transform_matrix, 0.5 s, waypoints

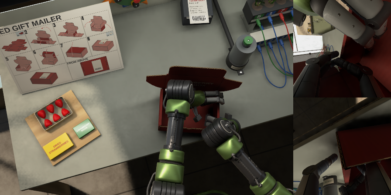R 477 -126 836, 47 1 -88, 31 94 17, 22, tips 0 -20 145, 12 19 147, -12 19 147. L 534 -142 878, -13 -85 -52, 9 51 -86, 0, tips 0 -8 133, 12 -16 147, -12 -16 147. Base. Camera 231 211 2168, 29 -8 -95, -27 -96 0
right matrix: -0.830 0.306 0.466 0.477 0.351 0.936 0.009 -0.126 -0.434 0.172 -0.885 0.836; gripper: 0.022; thumb: 0.000 -0.020 0.145; index: 0.012 0.019 0.147; middle: -0.012 0.019 0.147
left matrix: -0.987 0.092 -0.129 0.534 0.158 0.510 -0.845 -0.142 -0.012 -0.855 -0.518 0.878; gripper: 0.000; thumb: 0.000 -0.008 0.133; index: 0.012 -0.016 0.147; middle: -0.012 -0.016 0.147
base: 0.000 0.000 0.000

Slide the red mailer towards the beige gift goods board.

right matrix: -0.831 0.307 0.463 0.479 0.352 0.936 0.011 -0.126 -0.430 0.172 -0.886 0.834; gripper: 0.012; thumb: 0.000 -0.016 0.145; index: 0.012 0.014 0.147; middle: -0.012 0.013 0.147
left matrix: -0.986 0.089 -0.143 0.534 0.168 0.531 -0.830 -0.142 0.002 -0.843 -0.538 0.898; gripper: 0.043; thumb: 0.000 0.044 0.149; middle: -0.012 -0.017 0.146
base: 0.000 0.000 -0.001
